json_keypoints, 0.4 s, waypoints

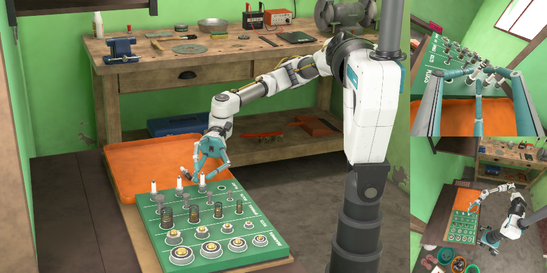R 451 -23 90, 19 98 -10, 98 -18 9, 27, tips 0 -20 199, 17 10 199, -17 10 199. Base. Camera 401 1334 825, 3 -91 -41, -100 -3 -1
{"arm": {"points": [428.5, -140.2, 102.1, 427.7, -18.8, 87.8, 473.7, -27.1, 92.0], "thumb": [0.0, -20.2, 199.0], "index": [16.9, 9.9, 199.2], "middle": [-17.0, 10.3, 198.9]}, "base": [0.0, 0.0, 0.000]}

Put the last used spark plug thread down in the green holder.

{"arm": {"points": [432.6, -152.3, 135.3, 429.6, -38.0, 89.8, 477.3, -39.3, 115.8], "thumb": [0.0, -24.2, 199.0], "index": [20.9, 11.9, 199.2], "middle": [-20.5, 11.5, 198.9]}, "base": [0.1, -0.1, 0.000]}
